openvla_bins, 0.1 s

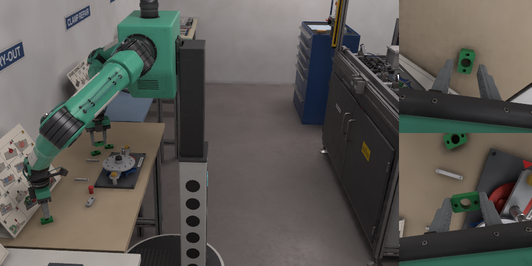R -473 41 1989, -4 87 50, 91 -17 37, 43. L -583 299 1606, 0 90 43, 45 39 -80, 39. Base. Camera 1009, 1 -90 -43

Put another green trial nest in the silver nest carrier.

141 129 121 128 140 134 77 128 129 128 127 126 128 91 128 128 128
